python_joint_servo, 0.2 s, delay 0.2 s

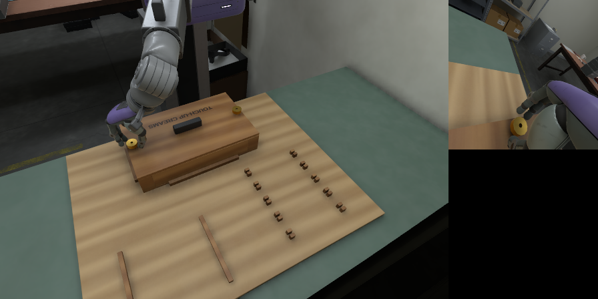R joints 26 81 134 -35 -93 109, 528 -360 900, 0 1 -100, -69 -73 -1, 36, tips 15 22 122, 24 73 123, 7 73 123, -8 31 78, -18 32 70. Torso joints 700. Base. Camera 1038 -351 1384, -59 30 -75, 46 89 0
arm.servo_j([0.462, 1.409, 0.134, -0.607, -1.618, 1.898])
arm.gripper.move(0.036)
arm.move_thumb(0.015, 0.022, 0.122)
arm.move_index(0.024, 0.073, 0.123)
arm.move_middle(0.007, 0.073, 0.123)
arm.move_ring(-0.008, 0.031, 0.078)
arm.move_little(-0.018, 0.032, 0.070)
torso.move(0.700)
base.move(0.000, 0.000, 0.000)

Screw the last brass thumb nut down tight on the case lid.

arm.servo_j([0.511, 1.379, 0.043, -0.589, -1.041, 1.140])
